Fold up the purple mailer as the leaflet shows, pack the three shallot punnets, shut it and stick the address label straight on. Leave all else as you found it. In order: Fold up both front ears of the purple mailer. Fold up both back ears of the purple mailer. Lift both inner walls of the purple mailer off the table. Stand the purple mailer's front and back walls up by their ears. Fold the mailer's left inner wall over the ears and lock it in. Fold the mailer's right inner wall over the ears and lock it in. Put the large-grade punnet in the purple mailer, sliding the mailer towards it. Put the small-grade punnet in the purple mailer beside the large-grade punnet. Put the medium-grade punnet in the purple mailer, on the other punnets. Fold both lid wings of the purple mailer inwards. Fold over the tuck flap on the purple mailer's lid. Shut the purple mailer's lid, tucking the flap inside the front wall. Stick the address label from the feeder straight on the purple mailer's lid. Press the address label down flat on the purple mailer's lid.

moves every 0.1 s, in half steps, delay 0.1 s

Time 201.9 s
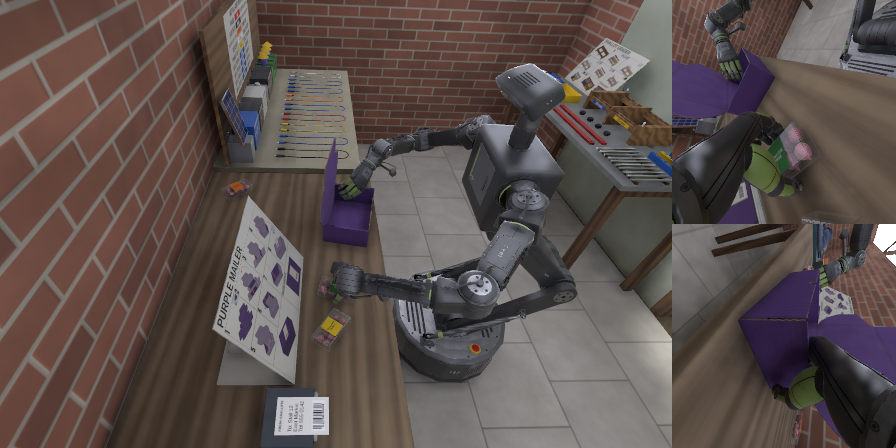C543 R518722529432573506491499400013t515532624i521560626m504561625r488562621l472562610e603700602 L511725415470595507476500403065t515493624i521413625m504413625r488412622l472411609e588671375

Rt500504500m500495500r500496500l500494500 Lt500495500i500506500m500505500r500504500l500506500
Rt500504500m500495500r500496500l500493499 Lt500495500i500506500m500505500r500504500l500505500
Rt500505500m500500499r500496500 Lt500501500i501501500m500505500r500505500l500506500
Rt500506498i500495499m500498499r500494500l501499500 Lt500499500m500501500r500507500l500503500
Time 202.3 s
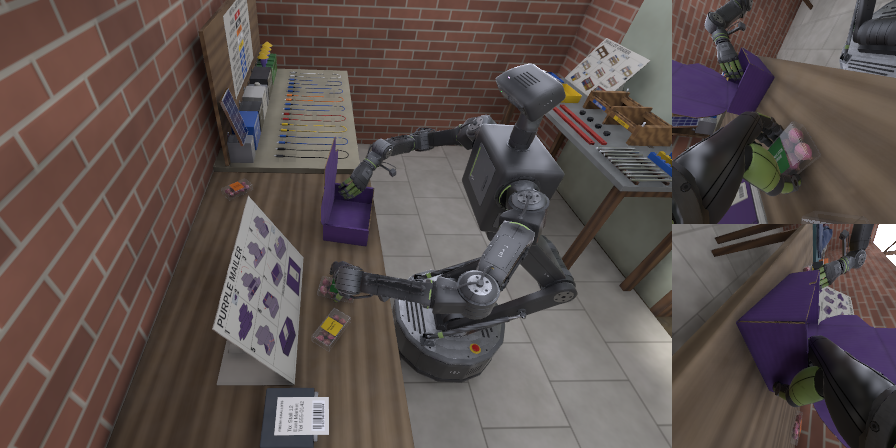C543 R518722529432573506491499400009t515535625i521561626m504557626r488558621l472555609e603700602 L511725415470595507476500403058t515490624i520417625m504418625r488416622l473418609e588671375

Rt501513495i499492497m500497498l501499500 Lt500492500i500504500
Rt502517493i499490497m500495498r500498499 Lt501484499i500507500m500501499r500502499
Rr500497499l500498499 Lt501481498i500509499m500504499r500503499
Rm501495498l500498499 Lm500505499
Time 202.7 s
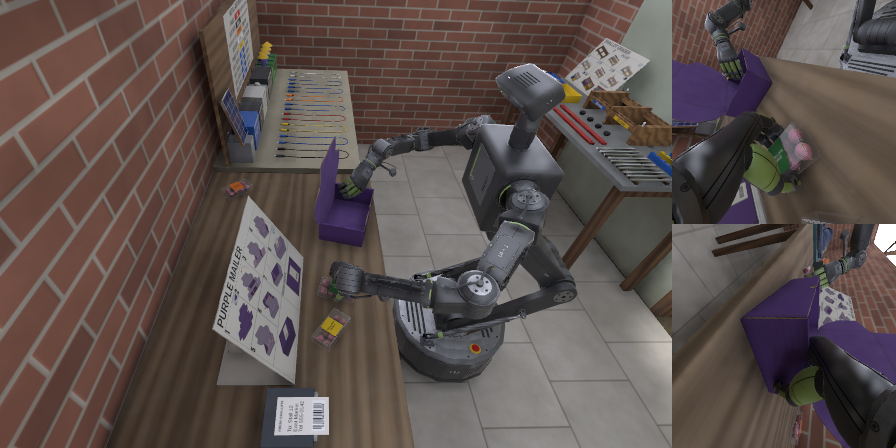C543 R518723529432573506491499400005t515537624i521557625m504556625r487555622l472555610e603700602 L511725415470595507476500403056t515489624i521418625m504418625r488419622l473421609e588671375

Rt501515495 Lt500482498i500511499m500506499l500501500
Rr501497499
hold
Ll500501500
hold
L502478499
